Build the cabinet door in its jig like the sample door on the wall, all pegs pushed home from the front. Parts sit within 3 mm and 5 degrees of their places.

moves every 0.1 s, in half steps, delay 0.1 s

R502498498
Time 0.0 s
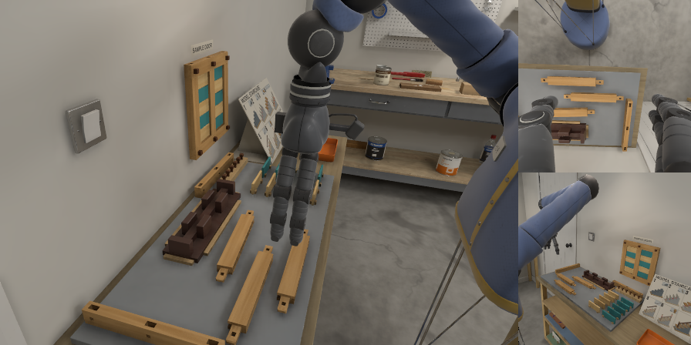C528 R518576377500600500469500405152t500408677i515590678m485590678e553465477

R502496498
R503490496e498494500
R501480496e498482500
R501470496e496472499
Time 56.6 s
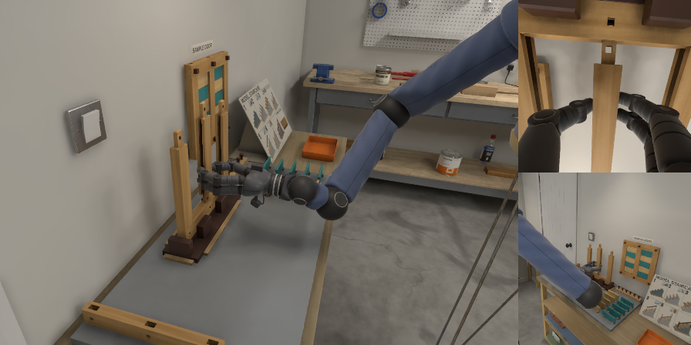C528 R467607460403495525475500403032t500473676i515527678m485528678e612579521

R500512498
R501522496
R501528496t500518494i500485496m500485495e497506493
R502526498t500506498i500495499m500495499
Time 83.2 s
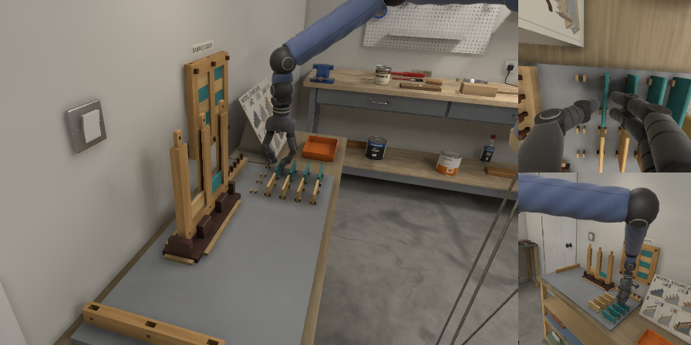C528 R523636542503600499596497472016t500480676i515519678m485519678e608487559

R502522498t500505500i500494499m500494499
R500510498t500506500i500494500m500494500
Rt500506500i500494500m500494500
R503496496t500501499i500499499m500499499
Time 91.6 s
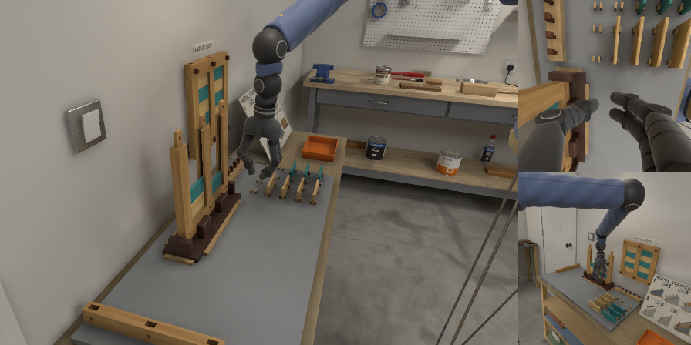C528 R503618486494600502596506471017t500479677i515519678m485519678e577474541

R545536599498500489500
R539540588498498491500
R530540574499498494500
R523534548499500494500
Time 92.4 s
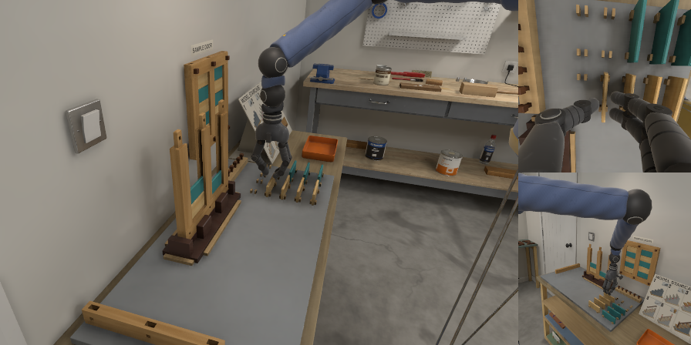C528 R514632512503600499596496472017t500479677i515519678m485519678e593485552

R502506498
R502516498
R503526496
R501532496t500505499i500497500m500496500
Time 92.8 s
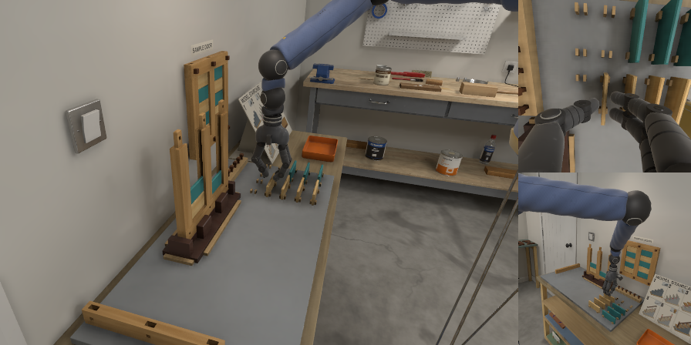C528 R514634512503600499596497472017t500479677i515519678m485519678e592487552

R501530496502500500500t500506499i500496500
R500522498i500496500m500495500
R502510498t500505500i500496500m500495500
Ri500496500m500495500
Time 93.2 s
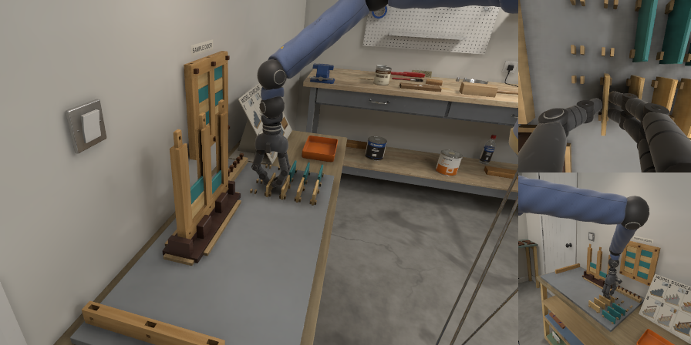C528 R514641512503600500596497472007t500485676i515515678m485515678e590491550

Rt500499500i500496500m500499500
Rt500501499i500499499m500499499
R500496498t500505498i500498499m500497499
R501486496t500509497i500497498m500495498
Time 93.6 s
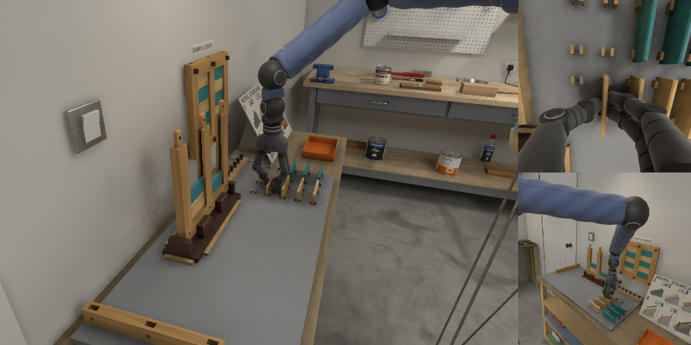C528 R514641512503600500596497472006t500484677i515513678m485513678e591491551

R501470496i500496498
R499446494i500495498m500494498
R500426488i500494498
R497410475
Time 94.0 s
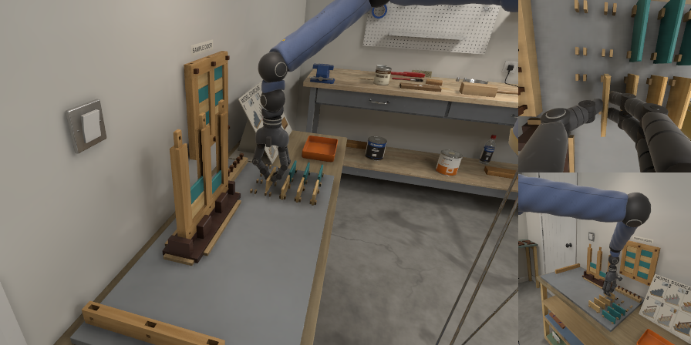C528 R514633511503600500596497472004t500487676i515513678m485513678e592488552

R494402460
R486398448
R481398443e479450485
R474398439
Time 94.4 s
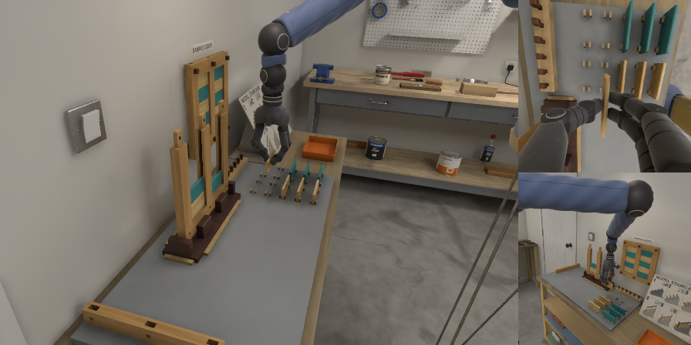C528 R512612503502600500596498472004t500487676i515513678m485513678e593479552

R468398438
R463398441
R460400445e462450468
R455404444
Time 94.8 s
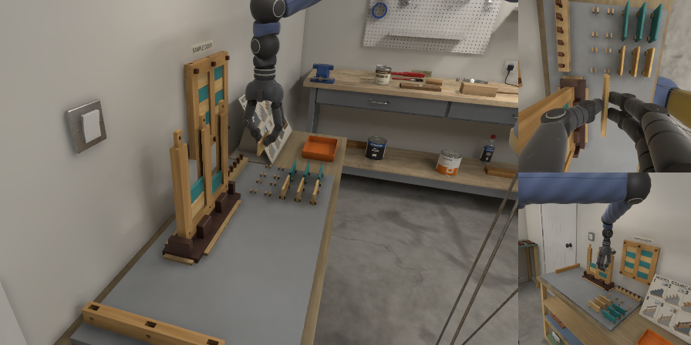C528 R504590490503600500596498471004t500487676i515513678m485513678e587468547

R448406444
R441408449
R436414452e453452451
R435428460e451430439
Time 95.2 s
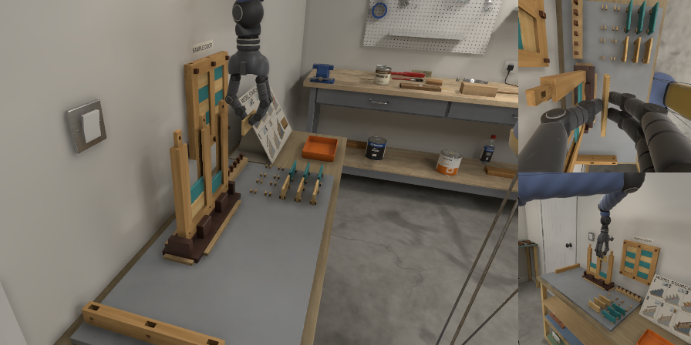C528 R492571479503600500596497471004t500487676i515513678m485513678e578457539

R437444468e455416431
R449462479e466442446
R468480489e479480471
R488494498
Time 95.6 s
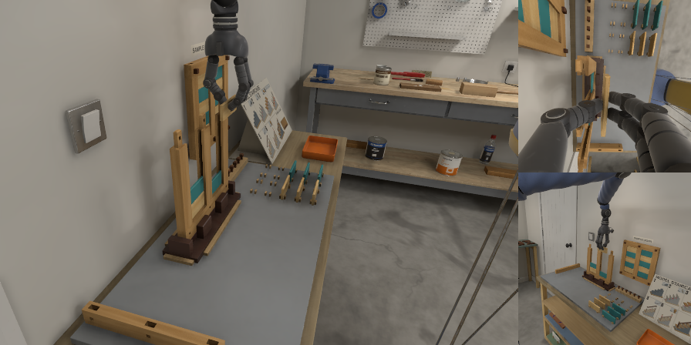C528 R480561474504600500596497471004t500487676i515513678m485513678e568441525

hold
hold
R501496496
R497496495
